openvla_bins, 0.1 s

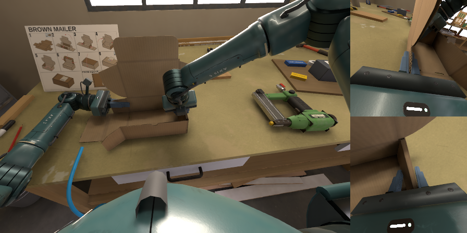R 27 -22 549, 13 30 94, 98 -18 -8, 33. L -202 -54 562, 98 2 20, 13 71 -69, 3. Base. Head -7 46. Camera 415, 0 -70 -72

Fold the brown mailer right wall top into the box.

129 128 128 128 126 129 53 128 128 128 128 128 128 0 128 128 128 128 128
